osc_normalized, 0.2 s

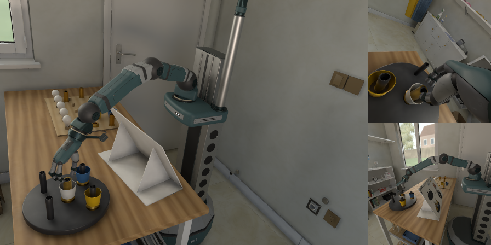R 745 360 135, 0 0 -100, 89 45 0, 29, tips 15 25 125, 21 69 126, 4 69 125. Base. Camera 869 1206 796, -51 -74 -44, -85 50 14

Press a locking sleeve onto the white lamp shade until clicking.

[0.000, 0.000, 0.000, 0.000, 0.000, 0.000, 0.26, 0.000, 0.000, 0.000, 0.000, 0.000, 0.000, 0.000, 0.000, 0.000, 0.000, 0.000, 0.000]
